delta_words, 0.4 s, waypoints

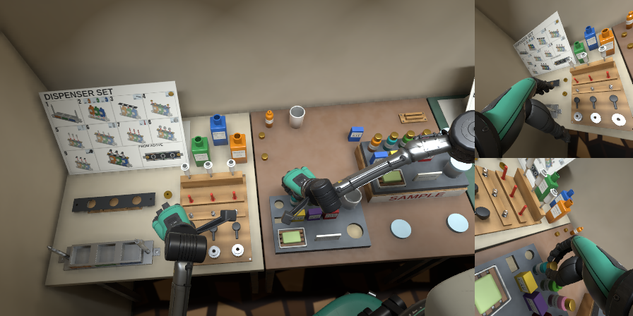R 115 954 424, 12 99 8, -55 0 83, 14, tips 16 31 124, 24 58 125, 6 62 125, -10 43 57, -22 42 51. L -174 815 271, -1 100 0, 53 1 -85, 96, tips 15 12 123, 21 -106 124, 4 -106 125, -13 -107 122, -28 -104 102. Base. Camera 1056, -5 87 50, 100 6 0

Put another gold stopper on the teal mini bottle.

R right 0 open 6t500496500i500504500m500502500r500500500l501500501
